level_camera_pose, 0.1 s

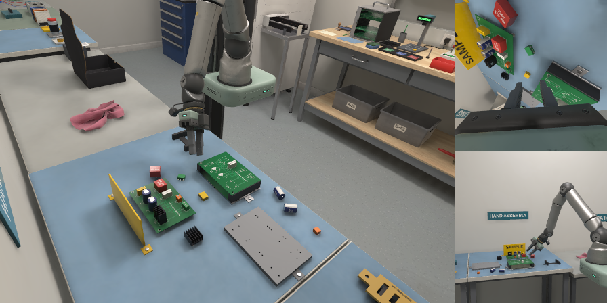R -61 544 734, 12 73 -67, 47 55 69, 34. Base. Camera 1485, 4 59 81, 100 -7 0
R485636433512573433547555569034 B500500500

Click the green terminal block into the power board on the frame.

R481638432505575434577539550034
